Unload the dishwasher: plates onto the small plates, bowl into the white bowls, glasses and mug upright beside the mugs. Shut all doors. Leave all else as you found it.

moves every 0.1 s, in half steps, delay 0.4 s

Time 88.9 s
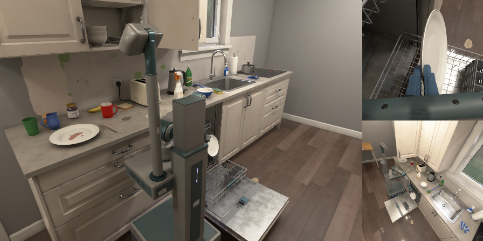C524 R553726656532574558593486466004e525601588

R468376415466484494500
R468376417465488496500
R462374419464492494500
R459374422464492494500
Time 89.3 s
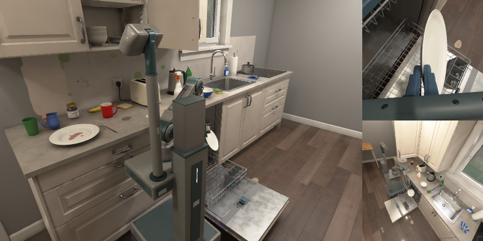C524 R548701638529583548596474488004e515572578

R453372429467492493500
R452372430467492491500
R444372436470492489500e418446401
R440372441472490490500
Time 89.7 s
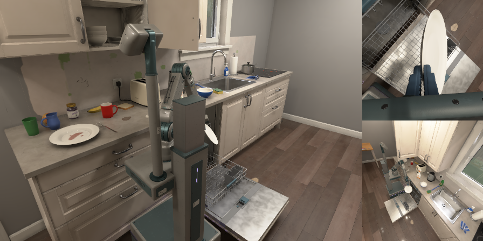C524 R541679623528591530596470500004e497555569

R439372443474488489500
R436374448477488488500
R431376455481486487500
R429376460485484488500
